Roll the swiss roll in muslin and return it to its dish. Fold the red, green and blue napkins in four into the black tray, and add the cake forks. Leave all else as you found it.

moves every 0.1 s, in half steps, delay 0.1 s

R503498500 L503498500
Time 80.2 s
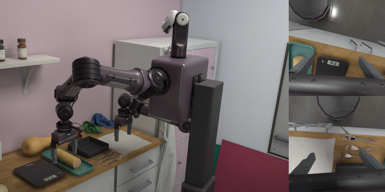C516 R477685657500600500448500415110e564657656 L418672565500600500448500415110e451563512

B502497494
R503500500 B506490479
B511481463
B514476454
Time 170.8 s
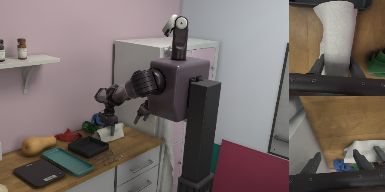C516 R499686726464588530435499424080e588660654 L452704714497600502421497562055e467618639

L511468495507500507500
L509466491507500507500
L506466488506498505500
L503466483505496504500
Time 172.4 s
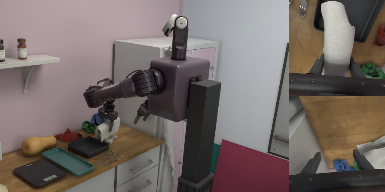C516 R499686726464588530435499424080e588660654 L447690692489599510408486536055e441615614

L470496440501474494500e464474452
L469498439501472494500e466468451
L468498437502472496500e469468449
L467496435502472496500e472468446
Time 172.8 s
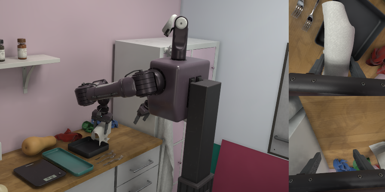C516 R499686726464588530435499424080e588659654 L440690679490599509402489516055e433608602

L467496435501472494500e475466447
L466498438499472496500e478462452
L466498441499472496500e482462454
L468498444500474497500e487468458
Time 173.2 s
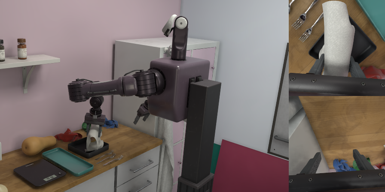C516 R499686726464588530435499424080e588659654 L433690667492599507400492497055e429602593

L469498446500476497500e492482457
L470498447499476496500e495494455
L469498449498474497500e497498458
L468500447498474497500e499498457
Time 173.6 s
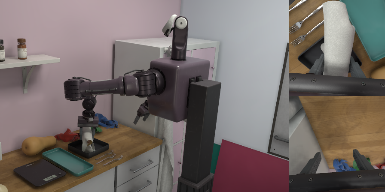C516 R499686726464588530435499424080e588660654 L426690655493600506403495477055e427598582

L465502444498472497500e501500456
L464504442498470497500e502498457
L464504442498470497500
L464504442499470498500
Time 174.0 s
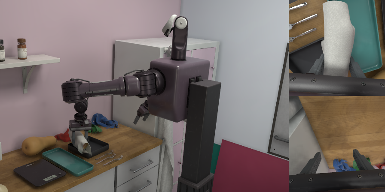C516 R499686726464588530435499424080e588660654 L418691643495600503410497457055e427597572

L465504444499472498500
L465504446499472496500
L467504450499474496500
L471504455499476498500
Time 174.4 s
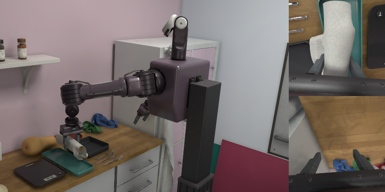C516 R499686726464588530435500424080e588660654 L408692629498600501423499436055e429597562

L475504461499478498500
L479504466499482498500
L485502472499486498500
L489500481499488498500
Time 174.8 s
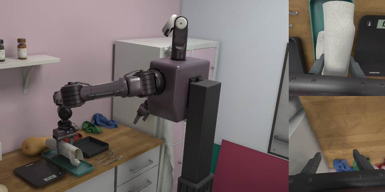C516 R499686726464588530435500424080e588660654 L403694622499600500432500427055e430598558

L495498489
L498498494500498500500
hold
hold
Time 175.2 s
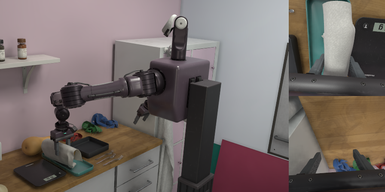C516 R499686726464588530435500424080e588660654 L402694619500600500435500424055e430598557

hold
hold
hold
L505496504
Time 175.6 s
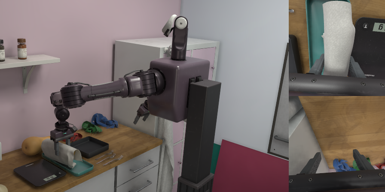C516 R499686726464588530435500424080e588660654 L402694619500600500435500424055e430598557

L505496507
hold
L503498500
hold
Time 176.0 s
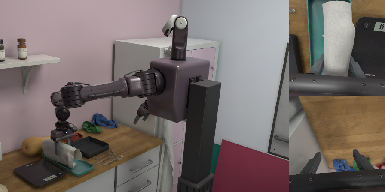C516 R499686726464588530435500424080e588660654 L402694620500600500435500424055e430598557

hold
hold
hold
hold
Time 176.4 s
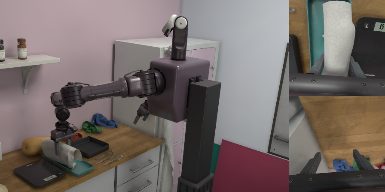C516 R499686726464588530435500424080e588660654 L402694620500600500435500424055e430598557

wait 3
R501498502 L504490502501500502500
R499498506 L504484502
R495496511 L505474504502502503500
R489494515 L508466504502506503500
R484490519 L508462504502508503500e500482493
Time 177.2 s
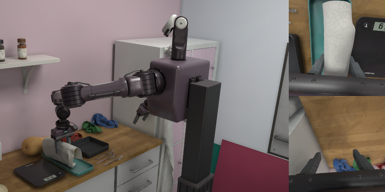C516 R498685727464588530435500424080e585660656 L402690621498600502434500425055e430596555

R482490520 L509460509503508505500
R478490525 L510458510503508505500
R476488529 L511462509503510505500
R475486530502498499500 L511468509503510505500
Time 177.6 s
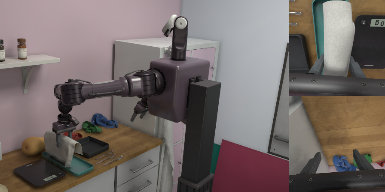C516 R493684731464588530435500424080e580661659 L404683622496600504430500428055e431593553

R472486530 L513476508502510503500
R470486531 L516484513501512504500
R470486533 L520488518501514504500
R471486535 L524490524501516504500
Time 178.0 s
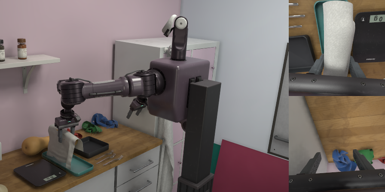C516 R486681738464588530436501423080e572662666 L406678624493600506424498435055e431592552

R470484533 L530490528501518504500
R470484533 L536492534501520504500
R471486532 L541492537501522504500
R475488530 L543492541501522504500e490494534
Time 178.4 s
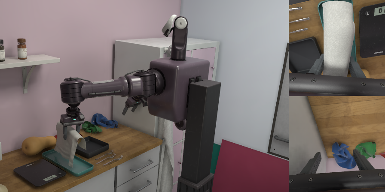C516 R479678746464588530436501423080e563661673 L411677631491599508416496446055e430592555

R476488529 L545492544499524506500e487484541
R478488525 L549494546499526506500e487484548
R482490523 L553494548499526506500e489488554
R485490518 L554494550499528506500e490482559
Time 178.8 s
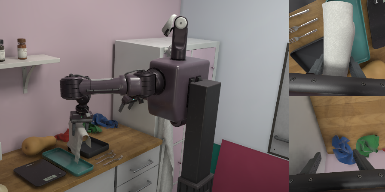C516 R472675753464588530436501423080e555658680 L422676642488599509407492464055e427589566

R488492514 L554494550499528506500e493482563
R492494510 L556494549498528504500e494480568
R497494507 L556496549500526503500e498482570
R500498503 L553496548500526503500
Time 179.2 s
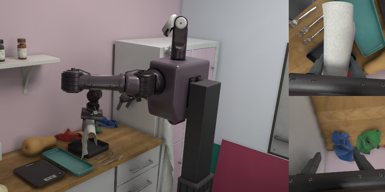C516 R469674756464588530436501423080e553657682 L432675652487599510402489483055e426586576

L551496545498526504500
L552496546498526504500
L555498547497528502500e512496572
L562500550497530502500e518478578
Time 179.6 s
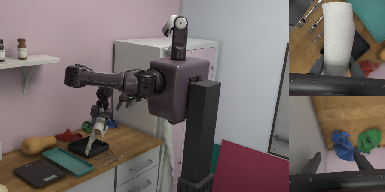C516 R469674756464588530436501423080e553657683 L445675664486598511401486506055e427584594

L564500553497532502500e523476579
L566500552495532503500e528488578
L567500553495532503500e532498577
L566500552496532501500
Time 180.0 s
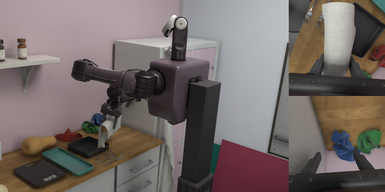C516 R469674756464588530436501423080e553657683 L457676674487599511405484527055e432581607

L562502547496530501500
L557500543497526502500
L552500536497524502500
L542502529497520500500
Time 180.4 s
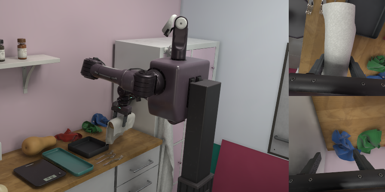C516 R469674756464588530436500423080e553657683 L472676687488599510415485550055e442582625

L533502523499514498500
L523504516499510498500
L520508511498508497500
L517510507497506495500
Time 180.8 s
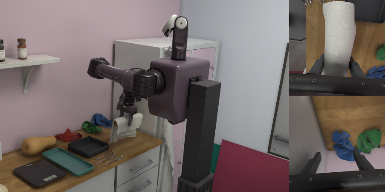C516 R469674756464588530436500423080e553657683 L478677692490599509420486559055e445583629

L516512506497506495500
L515512507496506498500
L511510505496504498500e515504514
L508508501498502497500e509500509
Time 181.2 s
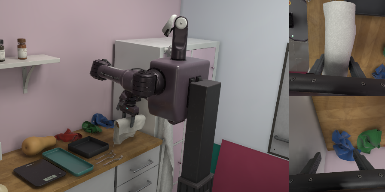C516 R469674756464588530436500423080e553657683 L482680694493600506423491563055e448585633

L504504499
L503502498
hold
R500496497 L500496497500502500500
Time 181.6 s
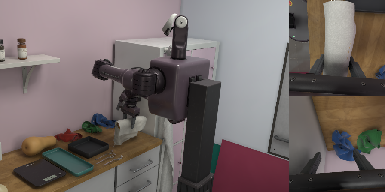C516 R469674756464588530436500423080e553656683 L483682695495600505423493564055e450585634

hold
L500498497500500500500
L500498497
hold
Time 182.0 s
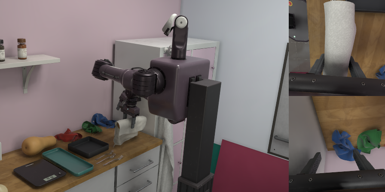C516 R469674756464588530436500423080e553656683 L483682695495600505424493564055e450585634

hold
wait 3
L497498500
L493500505
L489502508
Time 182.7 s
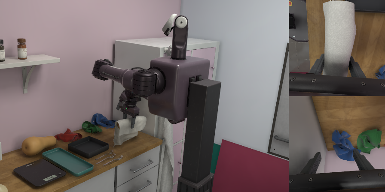C516 R469674756464588530436500423080e553656683 L482682695494600505424493564055e450585634

L486504512
L481504515
L480506517
L480506517
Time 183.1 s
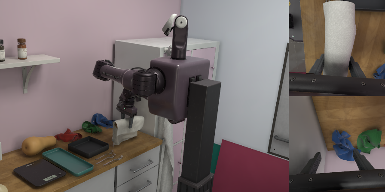C516 R469674756464588530436500423080e553656683 L479684699495600505424493564055e451586635

L481506515
L482508513
L482512513
L480514514
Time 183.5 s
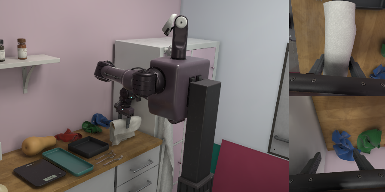C516 R469674756464588530436500423080e553656683 L475686703495600505424493564055e452587636

L479516515
L479518515499500498500
L479520515
L479522515
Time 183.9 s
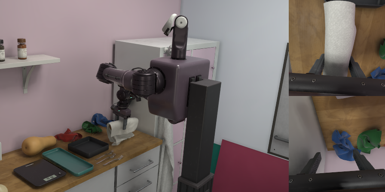C516 R469674756464588530436500423080e553656683 L469691707495600504424494564055e456591639

L479522515502500499500
L480522514
L480520514499500498500
L482518513
